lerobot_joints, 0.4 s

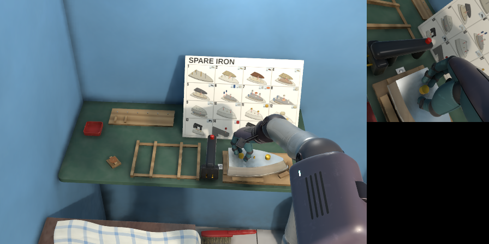R joints 38 7 2 113 32 30 -50, 451 -207 920, -1 0 -100, 99 -17 -1, 26, tips 15 26 124, 24 67 126, 6 67 125, -10 41 66, -21 39 60. Torso joints 545. Base. Camera -202 623 2014, 56 -48 -67, -66 -75 0
{"j1.pos": 38.1, "j2.pos": 7.4, "j3.pos": 2.0, "j4.pos": 113.5, "j5.pos": 32.0, "j6.pos": 29.7, "j7.pos": -50.3, "grip.pos": 27, "thumb_x.pos": 15.0, "thumb_y.pos": 26.0, "thumb_z.pos": 124.2, "index_x.pos": 23.8, "index_y.pos": 67.4, "index_z.pos": 125.5, "middle_x.pos": 5.8, "middle_y.pos": 67.1, "middle_z.pos": 125.2, "ring_x.pos": -9.8, "ring_y.pos": 40.6, "ring_z.pos": 65.6, "little_x.pos": -21.1, "little_y.pos": 38.9, "little_z.pos": 59.8, "t1.pos": 545.1, "forward.pos": 0.0, "left.pos": 0.0, "turn_left.pos": 0.0}

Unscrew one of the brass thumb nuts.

{"j1.pos": 8.6, "j2.pos": 5.1, "j3.pos": -19.6, "j4.pos": 116.4, "j5.pos": -9.1, "j6.pos": 22.4, "j7.pos": 16.1, "grip.pos": 27, "thumb_x.pos": 14.9, "thumb_y.pos": 26.1, "thumb_z.pos": 124.2, "index_x.pos": 23.7, "index_y.pos": 68.3, "index_z.pos": 125.5, "middle_x.pos": 5.8, "middle_y.pos": 67.2, "middle_z.pos": 125.3, "ring_x.pos": -9.9, "ring_y.pos": 40.6, "ring_z.pos": 64.9, "little_x.pos": -20.9, "little_y.pos": 38.8, "little_z.pos": 59.9, "t1.pos": 545.3, "forward.pos": 0.0, "left.pos": 0.0, "turn_left.pos": 0.0}
